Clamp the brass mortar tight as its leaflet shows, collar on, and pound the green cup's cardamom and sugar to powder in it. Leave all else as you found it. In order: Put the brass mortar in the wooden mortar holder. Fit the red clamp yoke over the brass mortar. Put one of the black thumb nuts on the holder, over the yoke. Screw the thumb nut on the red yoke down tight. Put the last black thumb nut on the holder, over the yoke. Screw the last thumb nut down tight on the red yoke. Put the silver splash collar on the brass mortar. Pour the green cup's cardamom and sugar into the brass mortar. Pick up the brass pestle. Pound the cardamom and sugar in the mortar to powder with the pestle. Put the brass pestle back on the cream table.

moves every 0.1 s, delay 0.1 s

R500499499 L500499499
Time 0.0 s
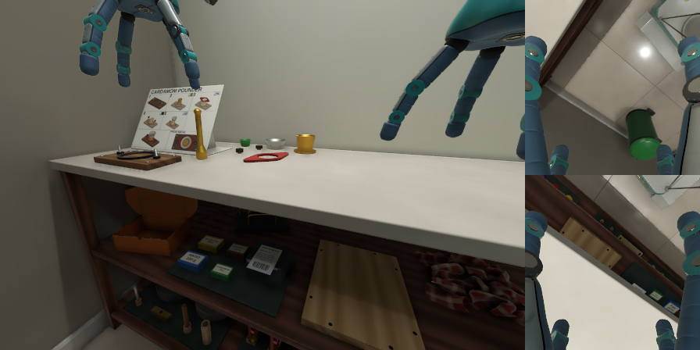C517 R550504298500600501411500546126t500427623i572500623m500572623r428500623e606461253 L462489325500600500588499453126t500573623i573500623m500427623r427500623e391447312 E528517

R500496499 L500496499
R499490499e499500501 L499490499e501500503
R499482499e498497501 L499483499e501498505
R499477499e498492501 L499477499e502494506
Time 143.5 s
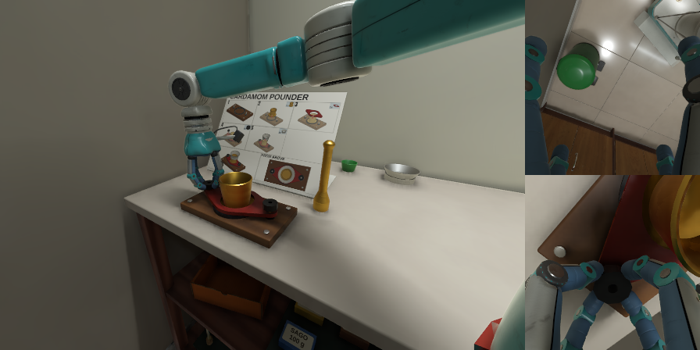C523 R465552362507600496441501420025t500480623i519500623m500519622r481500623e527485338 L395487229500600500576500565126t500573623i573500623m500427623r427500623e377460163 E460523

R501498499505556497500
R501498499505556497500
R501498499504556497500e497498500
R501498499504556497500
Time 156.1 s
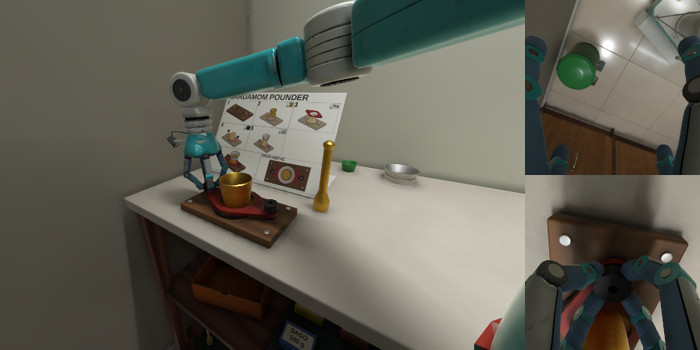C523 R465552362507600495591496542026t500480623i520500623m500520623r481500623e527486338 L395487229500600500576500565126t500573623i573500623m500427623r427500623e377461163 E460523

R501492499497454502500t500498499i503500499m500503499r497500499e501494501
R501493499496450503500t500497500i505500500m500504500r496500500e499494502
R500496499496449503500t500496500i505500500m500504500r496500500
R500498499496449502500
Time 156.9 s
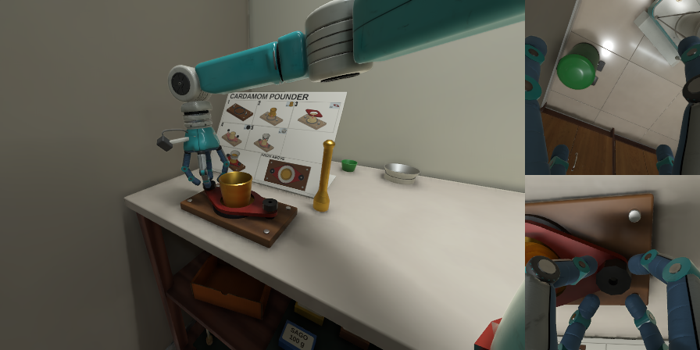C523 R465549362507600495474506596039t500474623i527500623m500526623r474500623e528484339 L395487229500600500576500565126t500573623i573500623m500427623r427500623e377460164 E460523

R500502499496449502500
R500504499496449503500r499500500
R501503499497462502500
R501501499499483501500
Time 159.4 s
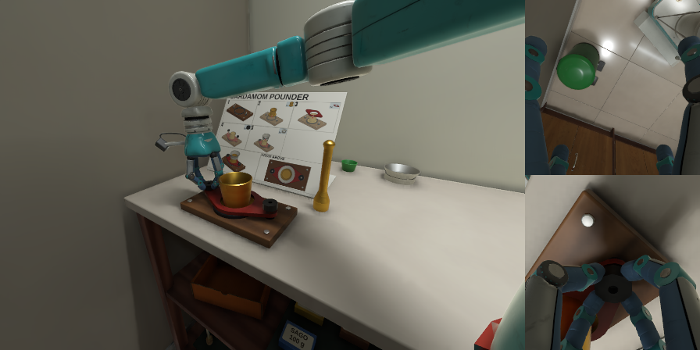C523 R465552362507600495561500579024t500482621i519500622m500519622r481500622e527485338 L395487229500600500576500565126t500573623i573500623m500427623r427500623e377460163 E460523

Rt500528481r539500466
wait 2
Rt500515492i475500486m500475486r524500486
R502496501t500500499i499500500m500499500r501500500
Rt500498500i501500500m500501500r499500500
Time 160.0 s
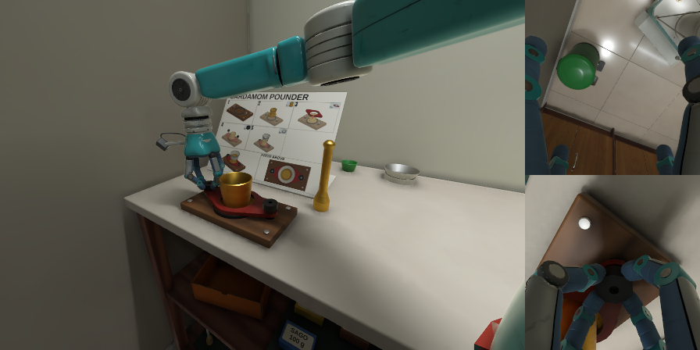C523 R465552362507600495564499577025t500483621i519500623m500521623r481500622e528485338 L395487229500600500576500565126t500573623i573500623m500427623r427500623e377460163 E460523

R502496501t500497500i502500500m500502500r498500500
Rt500497500i503500499m500502499r498500499
R501496500m500503499r497500499
R501492500t500498500i502500500
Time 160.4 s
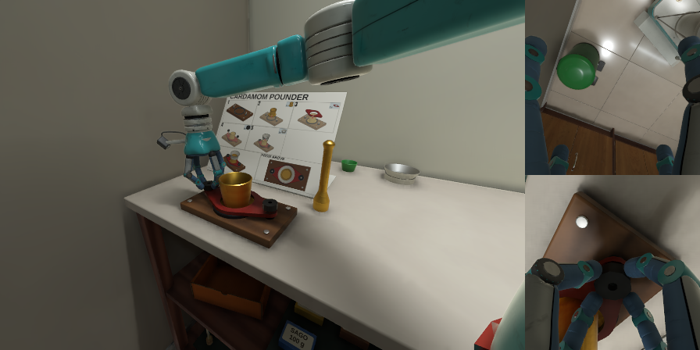C523 R465551362507600495566499575031t500479622i523500623m500523623r478500623e527485339 L395487229500600500576500565126t500573623i573500623m500427623r427500623e377460163 E460523

R500486499t500499499i501500500m500502500
R500479499t500499500i502500500r498500500
R500475499t500498501m500501501r498500501
R500478499t500497502i502500501
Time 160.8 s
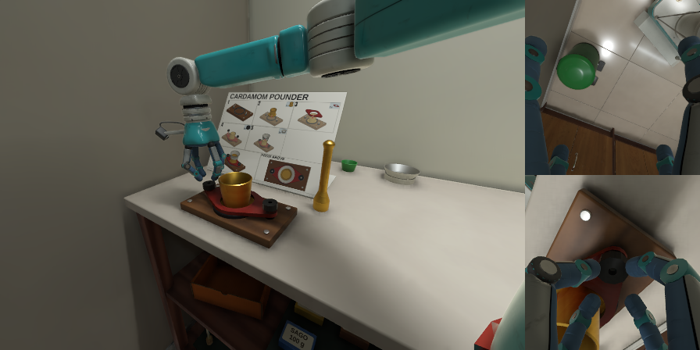C523 R465546362507600496567498575035t500477621i524500623m500525622r476500622e528482339 L395487229500600500576500565126t500573623i573500623m500427623r427500623e377460163 E460523

R501484499e502489501
R501491499m500501500r499500500
Rt500499500i501500500
hold
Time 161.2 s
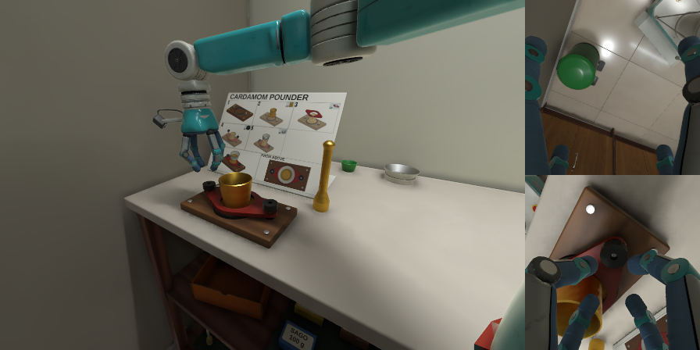C523 R465540362507600496567498575039t500474623i526500623m500526623r474500623e529478340 L395487229500600500576500565126t500573623i573500623m500427623r427500623e377461163 E460523

hold
R500489499t500496500i504500500m500504500r496500500
R500478499t500488500i512500500m500512500r488500500
R500464500t500480500i520500500m500520500r480500500
R502453500t500475500i526500500m500526500r474500500
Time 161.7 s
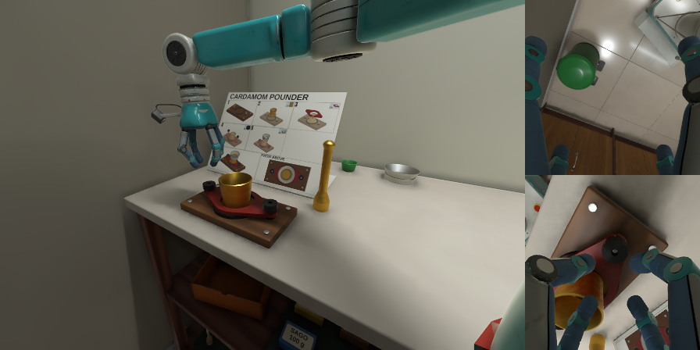C523 R465535362507600496566498575047t500469623i530500623m500530623r470500623e529476340 L395487229500600500576500565126t500573623i573500623m500427623r427500623e377461163 E460523

R507446498500499500500t500474500i528500500m500528500r472500500
R516446495500498500500t500478500i525500500m500525500r475500500
R531455492500496500500i516500499m500516499e534475507
R545468489499494501500t500492499e549481509
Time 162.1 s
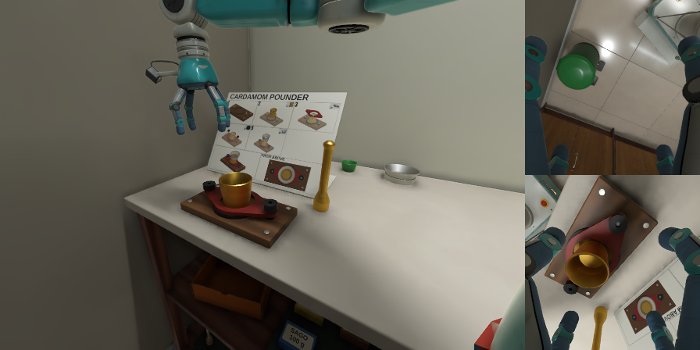C523 R467517362507600496566499575101t500443624i557500624m500557624r443500624e533466341 L395487229500600500576500565126t500573623i573500623m500427623r427500623e377461163 E460523

R554483487499493501500e558491508
R557495485499493501500t500499500e560497504
R558500484499492501500e562496498
R558501485500492501500
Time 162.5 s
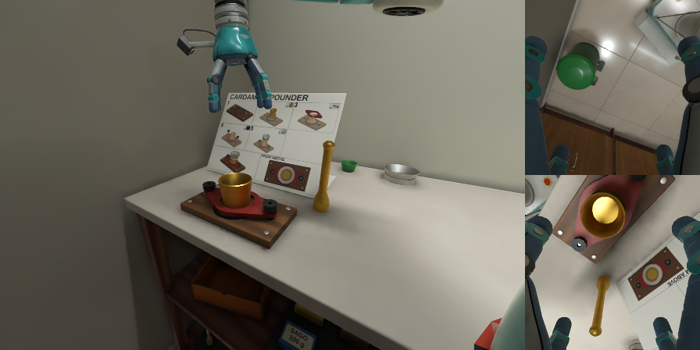C523 R490505356506600496557500582123t500432623i568500623m500568623r432500623e558460344 L395487229500600500576500565126t500573623i573500623m500427623r427500623e377461163 E460523

R558500485500492501500
R558501485499492501500
R558501488499492501500
R558500493500492501500
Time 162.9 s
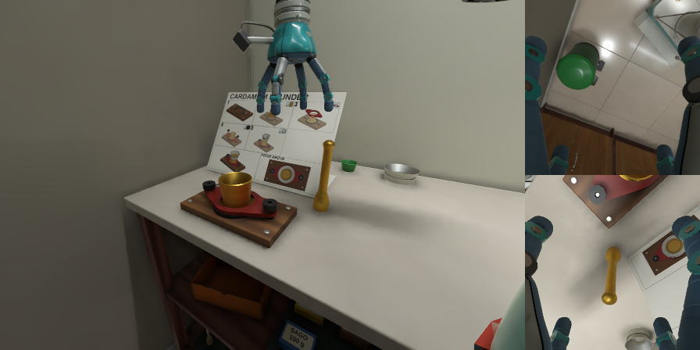C523 R512506351505600497548500588123t500432623i568500623m500568623r432500623e584458339 L395487229500600500576500565126t500573623i573500623m500427623r427500623e377460164 E460523

R559500499500492500500
R559501505500491500500
R558501511500491501500
R556501517500491501500
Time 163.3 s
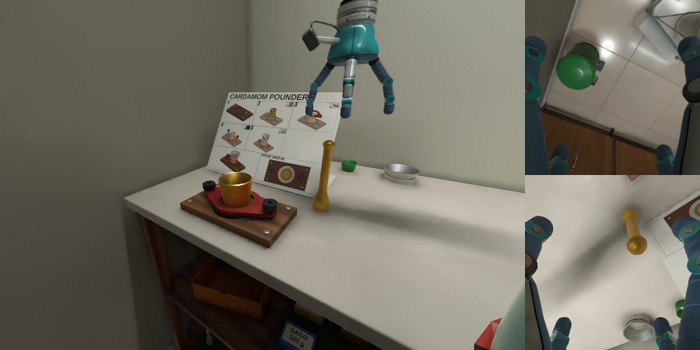C523 R542507350504600498535500594123t500432623i568500623m500568623r432500623e607453325 L395487229500600500576500565126t500573623i573500623m500427623r427500623e377461164 E460523

R553501524500491501500
R551501529500492501500
R549501534500492501500
R546501537500491501500
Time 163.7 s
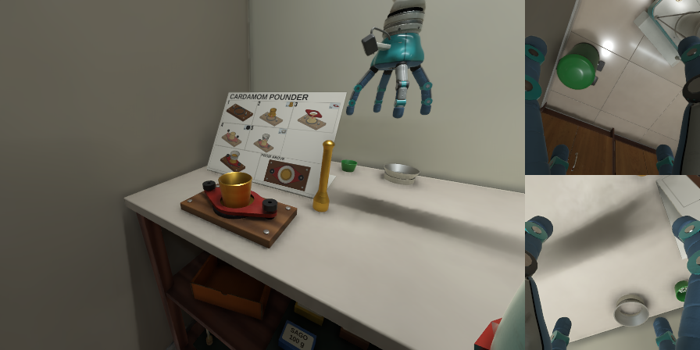C523 R565508361502600498522501597123t500432623i568500623m500568623r432500623e617448312 L395487229500600500576500565126t500573623i573500623m500427623r427500623e377461164 E460523

R544502538501491500500
R544502539501492500500
R544501540501492500500
R544502540501492500500
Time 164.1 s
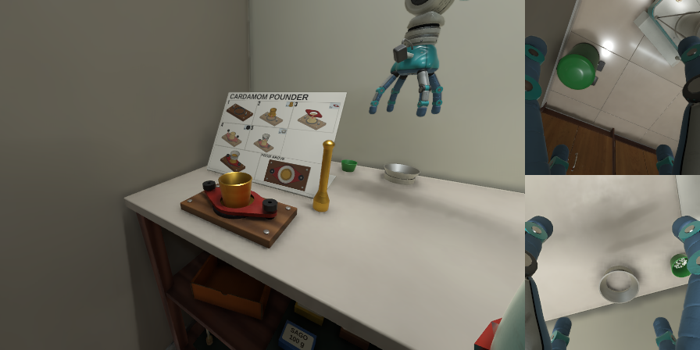C523 R585509378501600499510501599123t500432623i568500623m500568623r432500623e616450314 L395487229500600501576500565126t500573623i573500623m500427623r427500623e377461164 E460523

R543508538501492500500
R540517536501493500500
R532532529501494500500e481520525
R523544520501495500500
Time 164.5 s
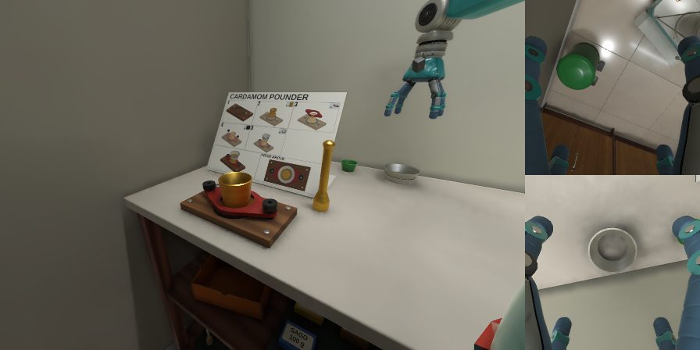C523 R601512393500600499500501600123t500432623i568500623m500568623r432500623e610457323 L395487229500600501576500565126t500573623i573500623m500427623r427500623e377460164 E460523

R512547511
R505547503
R502535500
R501522499
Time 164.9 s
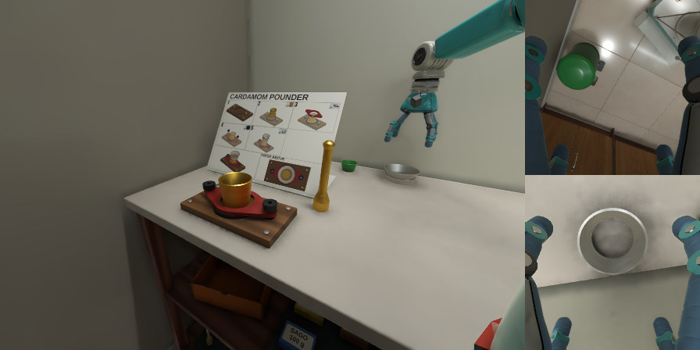C523 R609534401500600499494501600123t500432623i568500623m500568623r432500623e604466330 L395487229500600500576500565126t500573623i573500623m500427623r427500623e377461163 E460523

R500510499
hold
hold
hold
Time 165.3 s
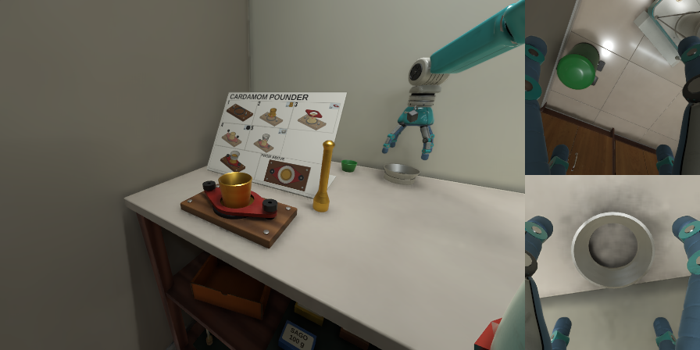C523 R609541401500600500494500600123t500432623i568500623m500568623r432500623e604469331 L395487229500600500576500565126t500573623i573500623m500427623r427500623e377461163 E460523

R500505500
R500514500
R500522500
R500526500
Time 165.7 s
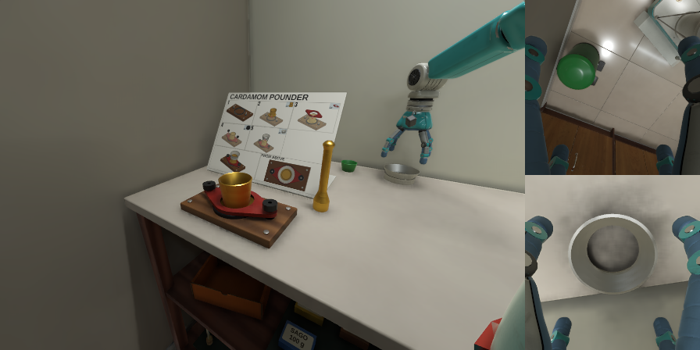C523 R609544401500600500494500600123t500432623i568500623m500568623r432500623e603471332 L395487229500600500576500565126t500573623i573500623m500427623r427500623e377461164 E460523

R501524499
R500520499
R500515500
R500510500
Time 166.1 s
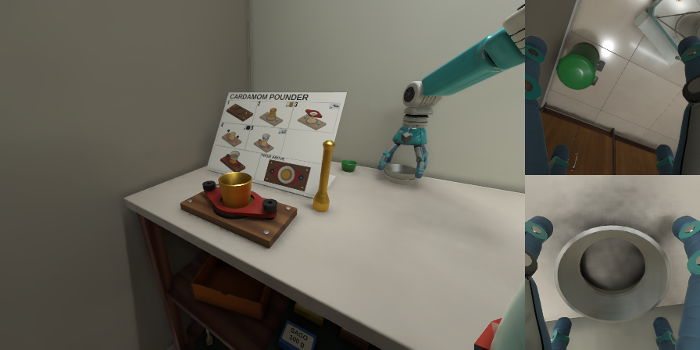C523 R609556401500600500494500600123t500432623i568500623m500568623r432500623e601477333 L395487229500600500576500565126t500573623i573500623m500427623r427500623e377461164 E460523

R500505499
R501500499
hold
hold
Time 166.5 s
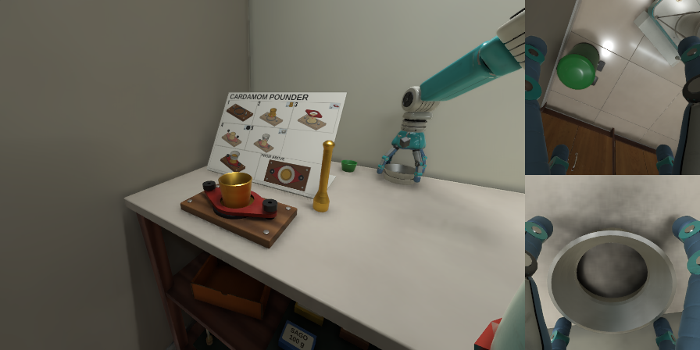C523 R609558401500600500494500600123t500432623i568500623m500568623r432500623e601479334 L395487229500600500576500565126t500573623i573500623m500427623r427500623e377461164 E460523

Rt500504500i496500500m500496500r503500500
Rt500505500i495500500m500495500r504500500
Rm500495500r504500500
Rt500503500i496500500m500495500r504500500
Ri496500500m500495500r504500500
Rt500502500i496500500m500495500r504500500
Rt500502500i496500500m500495500r504500500
Rt500503500i496500500m500495500r504500500
Rt500503500i496500500m500495500r504500500
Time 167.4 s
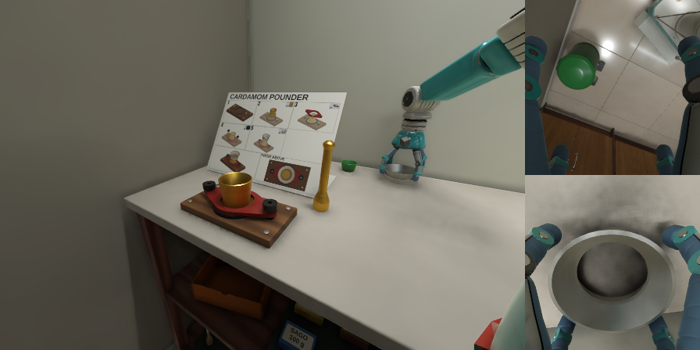C523 R609558401500600500494500600103t500440624i558500623m500557623r441500624e601479334 L395487229500600500576500565126t500573623i573500623m500427623r427500623e377461164 E460523

Rt500503500i495500500m500495500r504500500
Rt500503500i495500500m500495500r504500500
Rt500503500i495500500m500495500r504500500
Rt500504500i495500500m500495500r504500500
Rt500504500i495500500m500495500r504500500
Rt500499500i495500500m500501500r504500500
Rt500502500i496500500m500496500
Rt500509500i488500500m500487500r511500500
Rt500516500i480500499m500478498r519500499
R500497500t500517499i478500497m500477497r522500498
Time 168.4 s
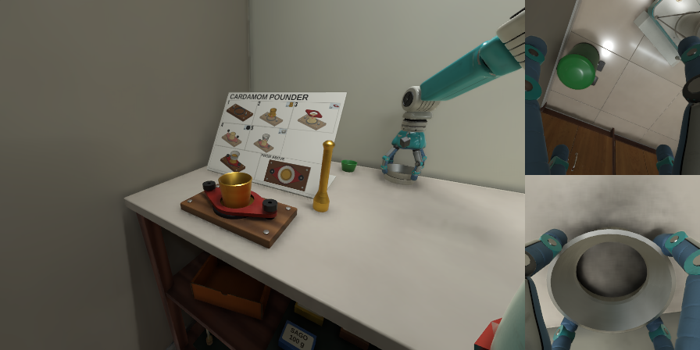C523 R609558401500600500494500600091t500445623i550500623m500550623r448500623e600479334 L395487229500600500576500565126t500573623i573500623m500427623r427500623e377461164 E460523

R500489500r520500498
R500478499
R500463499
R500449500
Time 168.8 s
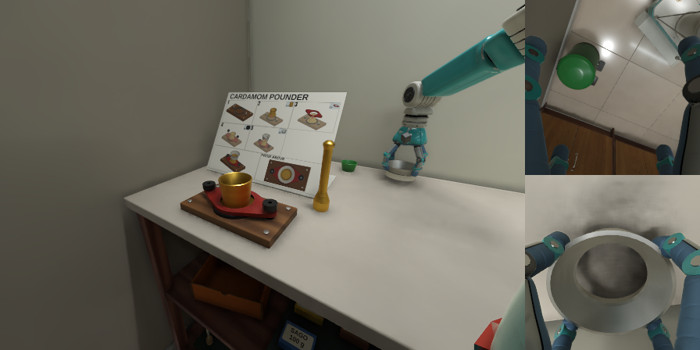C523 R609553401500600500494500600088t500447623i548500623m500548623r450500623e602476333 L395487229500600500576500565126t500573623i573500623m500427623r427500623e377461163 E460523

R498441498
R493441494
R483446487
R472454478
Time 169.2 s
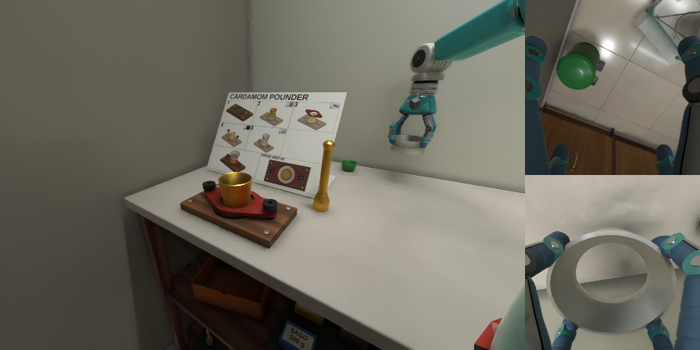C523 R608530400500600500494500600088t500447623i548500623m500548623r450500623e606464328 L395487229500600500576500565126t500573623i573500623m500427623r427500623e377461164 E460523

R462467470
R456480465
R452487463
R451490463499500501500
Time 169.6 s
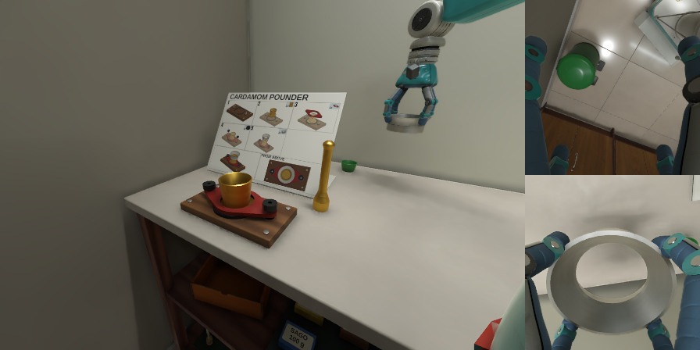C523 R595516390501600500494500600088t500447623i548500623m500548623r450500623e613453319 L395487229500600500576500565126t500573623i573500623m500427623r427500623e377461164 E460523

R450491464
R449492465
R448491468
R446491471
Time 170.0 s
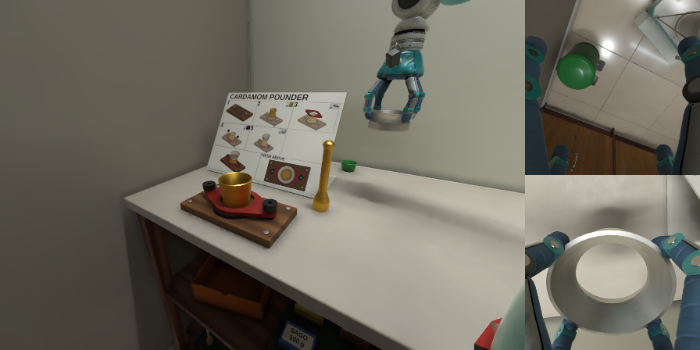C523 R571511372501600500494500600088t500447623i548500623m500548623r450500623e615450315 L395487229500600500576500565126t500573623i573500623m500427623r427500623e377461164 E460523

R445491475
R444491478e479508525
R443491482e471507529
R441490484
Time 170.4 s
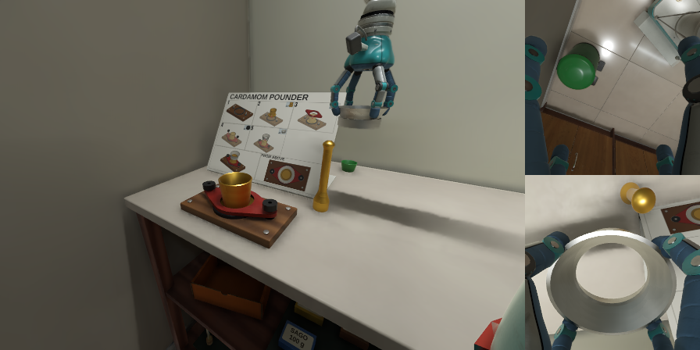C523 R547508360500600500495500600088t500447623i548500623m500548623r450500623e609453323 L395487229500600500576500565126t500573623i573500623m500427623r427500623e377461164 E460523

R441491487
R441491491
R440491494
R440492495
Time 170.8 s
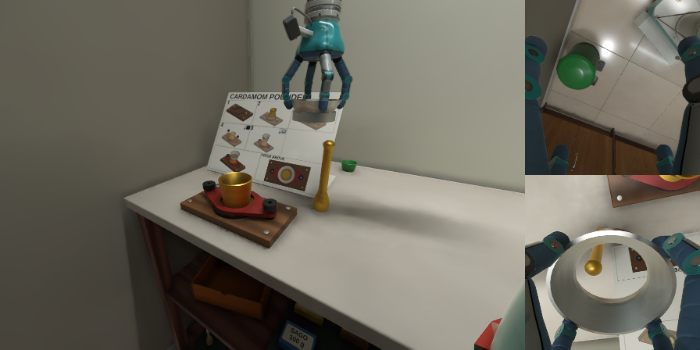C523 R521504354500600500495500600088t500447623i548500623m500548623r450500623e590456336 L395487229500600500576500565126t500573623i573500623m500427623r427500623e377461163 E460523

R440496494
R442503494e446503511
R452521495
R464538496
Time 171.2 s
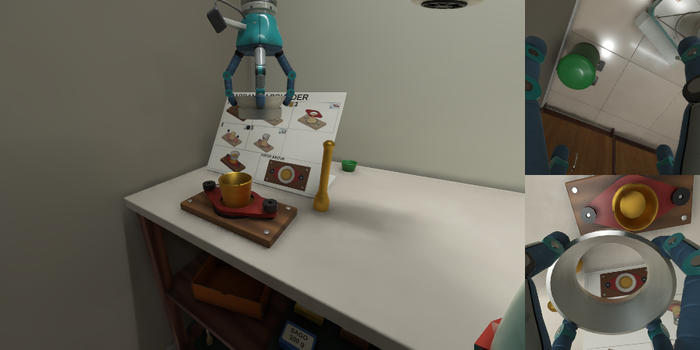C523 R494504351500600499495501600088t500447623i548500623m500548623r450500623e566459344 L395487229500600500576500565126t500573623i573500623m500427623r427500623e377460163 E460523

R481547498
R494547499
R500536499
R501523498
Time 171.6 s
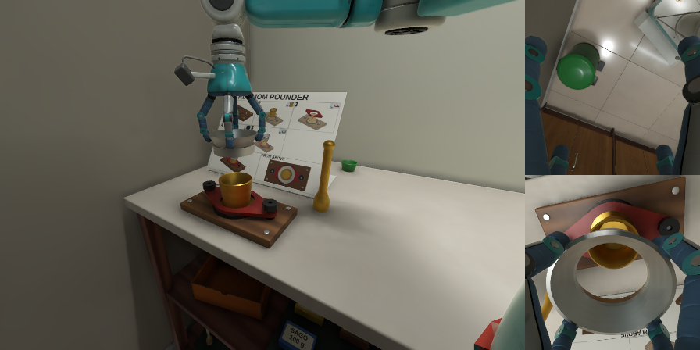C523 R484520350500600499495501600088t500447623i548500623m500548623r450500623e556468345 L395487229500600500576500565126t500573623i573500623m500427623r427500623e377461163 E460523

R501510499
hold
hold
hold
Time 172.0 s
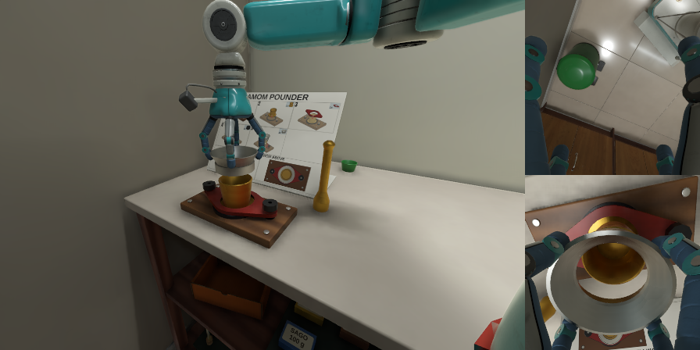C523 R484530350500600500495500600088t500447623i548500623m500548623r450500623e556472345 L395487229500600500576500565126t500573623i573500623m500427623r427500623e377461163 E460523

R500505501
R500511502
R500513501
R500511500
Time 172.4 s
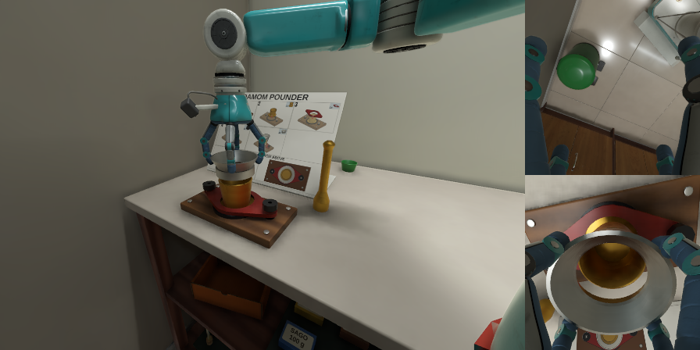C523 R483533351500600500495500600088t500447623i548500623m500548623r450500623e556473345 L395487229500600500576500565126t500573623i573500623m500427623r427500623e377461163 E460523

R501509499
R501508499
R501507499
R501506500
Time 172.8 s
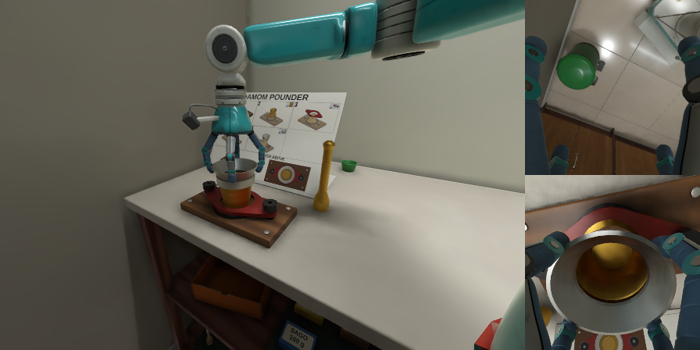C523 R483538351500600500495500600088t500447623i548500623m500548623r450500623e555476346 L395487229500600500576500565126t500573623i573500623m500427623r427500623e377461164 E460523

R501503500
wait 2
Rt500507501i490499500m500489500r510499500
R501498500t500501500i500500501m500500501r500500501
Rt500499500i501500500m500501500r499500500
R500498500t500498500i502500500m500502500r498500500
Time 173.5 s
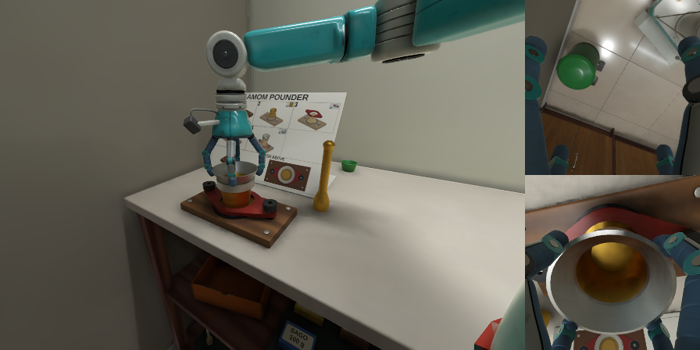C523 R483539351500600499495501600092t500444623i551500623m500550623r448500623e555477346 L395487229500600500576500565126t500573623i573500623m500427623r427500623e377461164 E460523

Rt500497500i503500500m500503500r497500500
Rt500493500i509500500m500510500r492500500
Rt500487500i516500500m500516500r485500500
R501497499t500492500i513500500m500513500r488500500
R501490499
